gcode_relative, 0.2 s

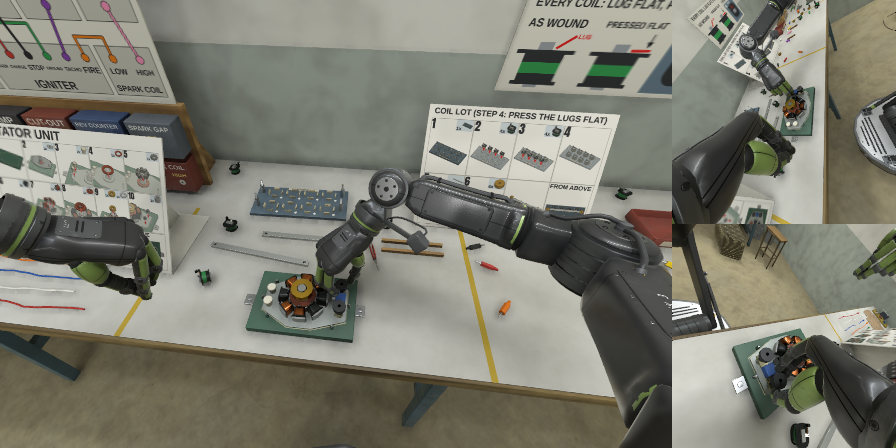R 431 -48 864, 1 0 -100, -39 92 0, 22, tips 15 23 124, 24 61 125, 6 61 126, -10 40 66, -21 39 60. L 359 247 1006, 0 0 -100, -35 93 0, 0, tips 16 -46 123, 24 -50 126, 6 -47 124, -10 -42 58, -22 -41 53. Base. Head -6 46. Camera 103 -6 1377, 69 -7 -72, -10 -100 0

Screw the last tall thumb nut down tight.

T1 G91 G1 X0.4 Y0.4 Z1.1 A0.2 B0.1 C-21.0 S18.7
T1 M100 (thumb) -0.1 2.0 -0.5
T1 M100 (index) 0.0 -2.1 0.1
T1 M100 (middle) 0.1 2.5 -0.8
T2 G91 G1 X-0.2 Y-0.3 Z0.2
